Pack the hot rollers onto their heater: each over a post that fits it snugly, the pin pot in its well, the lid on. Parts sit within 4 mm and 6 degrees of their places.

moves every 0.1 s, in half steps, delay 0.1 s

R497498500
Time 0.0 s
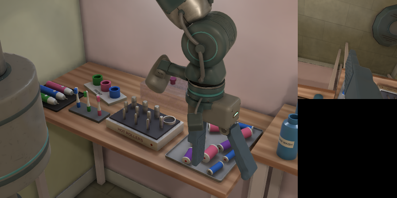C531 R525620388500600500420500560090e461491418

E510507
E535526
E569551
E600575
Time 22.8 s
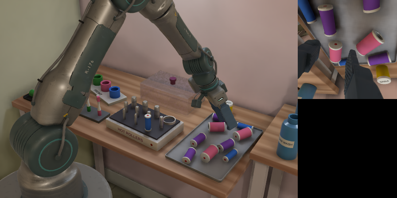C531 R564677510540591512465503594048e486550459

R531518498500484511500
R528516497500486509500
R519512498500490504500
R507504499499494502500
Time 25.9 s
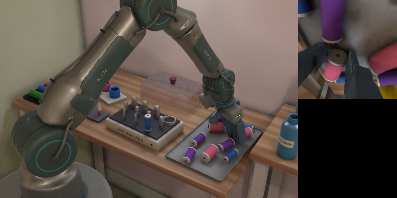C531 R572692509530594516452500588034e498561461

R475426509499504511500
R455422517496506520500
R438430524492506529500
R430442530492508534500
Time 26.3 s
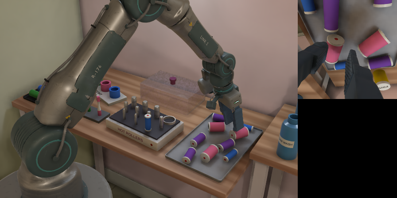C531 R567678511523596515455497589033e492555459

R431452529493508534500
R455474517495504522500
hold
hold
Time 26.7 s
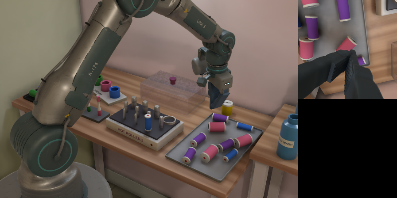C531 R555669517504600509460493592000e489553460

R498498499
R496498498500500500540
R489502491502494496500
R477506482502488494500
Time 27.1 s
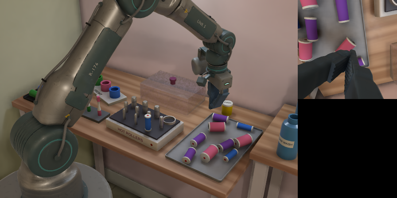C531 R554669516503600509460493591000e488553460

R462512472502480490500
R455516465503474488500
R450520462505472487500
R449524460504472486500
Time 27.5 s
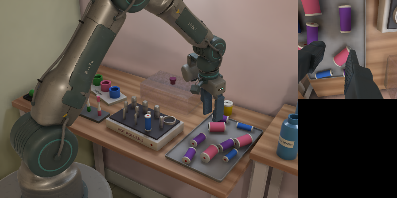C531 R548672511508599511448494585040e484548457

R449528461505472486500
R451532463504472488500
R460532466503476490500
R468530475503482491500
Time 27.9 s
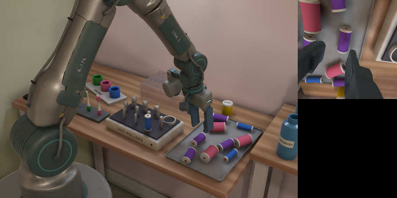C531 R536679502515597518429498571040e478543452

R482520487
R492506494499496499500
hold
R499498498500500500500
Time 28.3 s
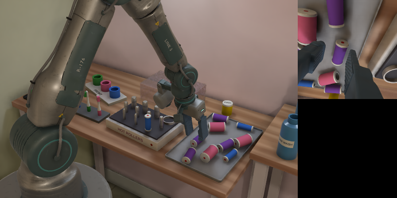C531 R534683500517597519425500566040e478543452

hold
hold
R497508500
R497520500
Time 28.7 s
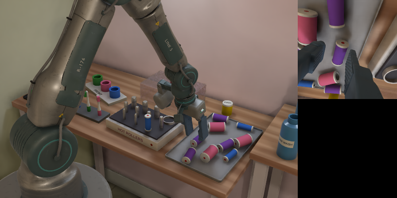C531 R534683500517597519425500566040e478543452

R499530501
R498534501
R497530500
R497522497
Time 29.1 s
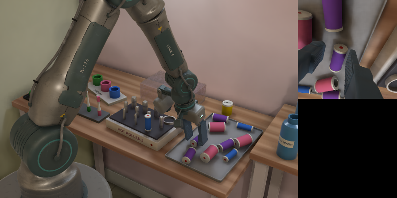C531 R534690500517597519425500566040e483547456

R499512498
R499506499
hold
hold
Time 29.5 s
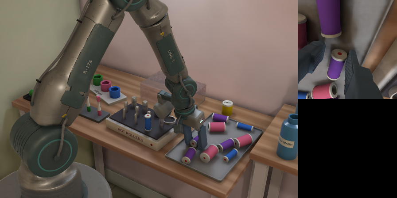C531 R534693500517597519425500566040e484548457

R497498500500500500460
hold
hold
hold
hold
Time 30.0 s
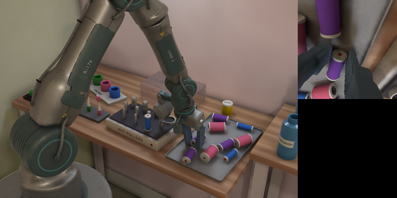C531 R533693500517597519425500566027e484548457

hold
R499496498
R499484498
R497468500
R491444502500502506500
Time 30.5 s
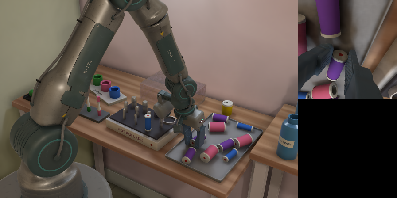C531 R534692500517597519425500566026e483548456

R486428505496506511500
R477422510492510521500
R470430517491514528500
R466444522490516532500
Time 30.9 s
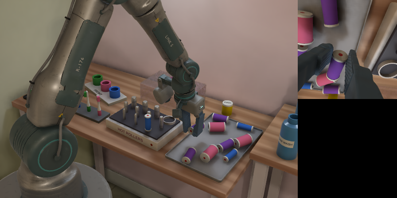C531 R531679501510598516428496569026e476542452

R462454522489516534500
R460462521489516533500
R462466520490516534500
R463470521488514534500
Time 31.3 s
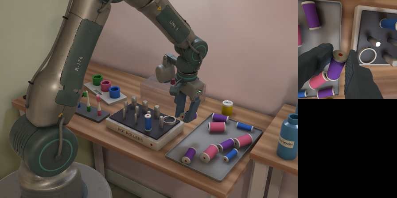C531 R523668506489599509439486578026e476542453

R462472521489514534500
R461476521488516534500
R462476520490516532500
R463478521491516532500
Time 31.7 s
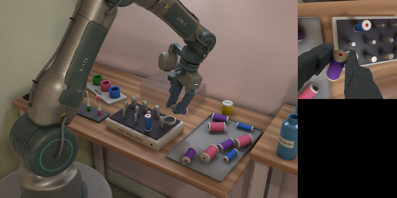C531 R516663511466594503452480586026e480546457

R463478522489516533500
R464480523490516533500
R463482523489516533500
R462484521490516533500
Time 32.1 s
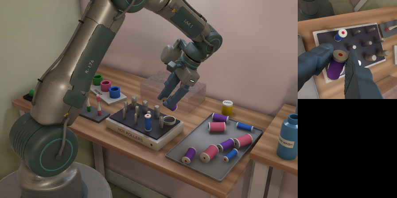C531 R508659515445584501468477592026e485551462

R463484522489516532500
R464486521490516533500
R463488522491516533500
R464488522490516532500
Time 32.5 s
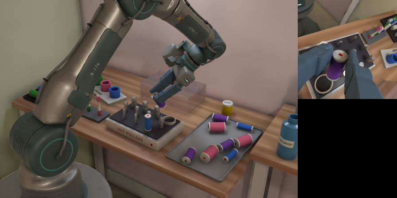C531 R500656521425567503486480597026e491558467

R464490523490516535500
R465492524490516532500
R466494524491516533500
R465496524490516533500
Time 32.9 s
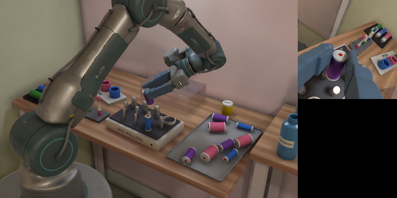C531 R494654526414550507500485599026e494563470

R466500524489516532500
R472504520492514527500
R479506514494510520500
R488502506498506510500
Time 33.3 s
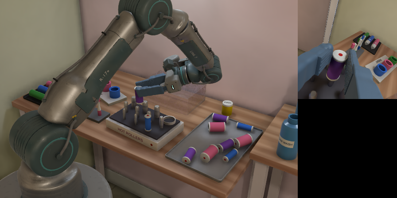C531 R487655531406530514513494599026e497569474

hold
hold
hold
R498508500
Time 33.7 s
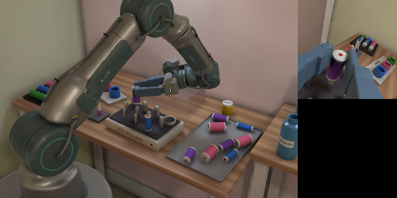C531 R486655531405526516516496599026e498571475

R498516500502500500500
R498520500
R500518500
R500518500
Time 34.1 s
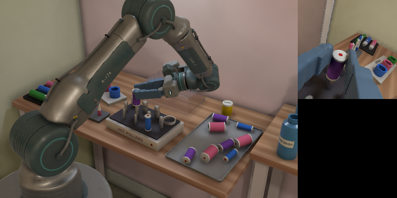C531 R486658532405526516516495599026e499573476

R498520498
R498526498
R498534498
R498538500
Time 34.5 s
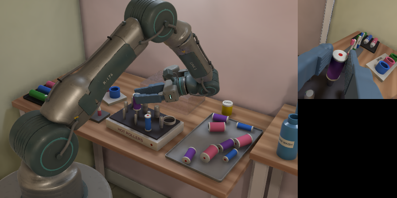C531 R486663532405526517516495599026e500576477

R498536500
R496528500
R496518500
hold
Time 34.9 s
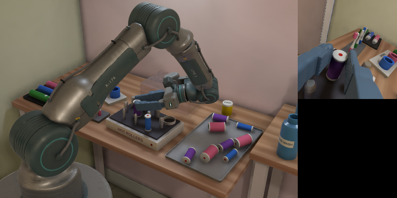C531 R486670532405525516516496599026e503581479

R498504498
hold
hold
R498500500500500500510
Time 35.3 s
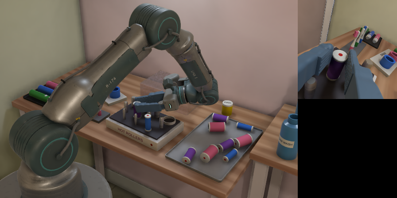C531 R486671532405526517516495599026e503581479

R498498500500500500507
hold
hold
R498496500
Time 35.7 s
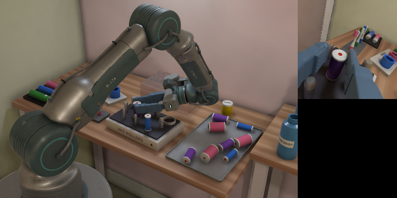C531 R486671532405525517516496599034e503581479

R500492504
R512478502
R526462496
R542456492500498492500
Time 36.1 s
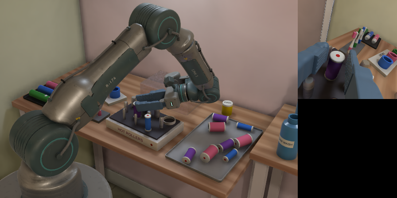C531 R488668532405526517516495599034e503581479

R554460490498496486514
R572478491496496480500
R588498490496496476500
R594512489498496472500
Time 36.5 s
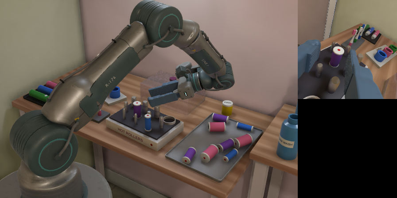C531 R504662530409539513513496599048e505578474

R594518488497496472500
R592520488495496472500
R594524490495494472500
R594526489497494472500
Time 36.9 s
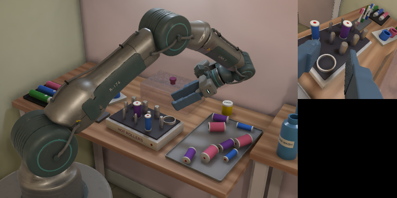C531 R522666528416554510509496600048e509582473

R592530490495496472500
R592532488495496472500
R592534490497496472500
R592536491497496472500
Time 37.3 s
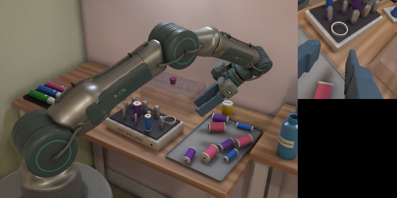C531 R542672526428569505505498600048e514592473

R588538490495496474500
R572534491498496478500
R552528493498496484500
R526516498500498490500
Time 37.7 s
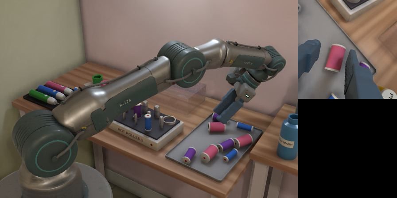C531 R560680524440580502501499600048e520605473

hold
R496498498500500498500
hold
hold
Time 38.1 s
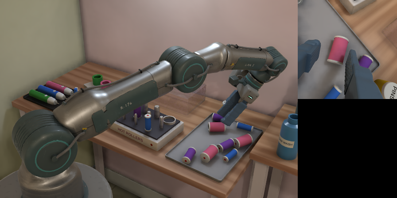C531 R562682524442582501501500600048e521609473

R496508500
R494520498
R494530498
R496532498
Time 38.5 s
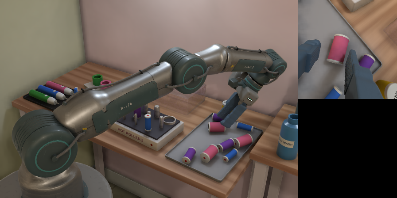C531 R562685524442582501501500600048e521610473

R496530500
R496522498
R496512498
R496506498
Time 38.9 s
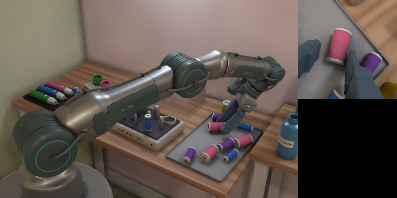C531 R562691524442582501501500600048e521614474

hold
hold
hold
R496496498500500500460
R496496498500500500460
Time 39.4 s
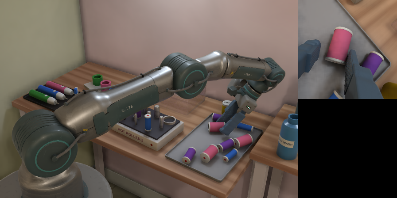C531 R562691524442582501501500600048e521614474

R496498498500500500460
R496498500500500498466
hold
hold
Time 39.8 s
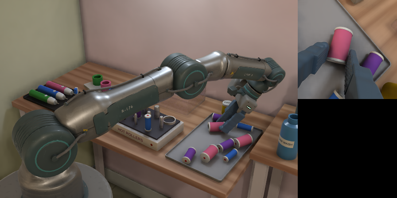C531 R562691524442582501501500600034e522614474

R496490498
R496478498
R492456500500500496500
R482434504502500492500
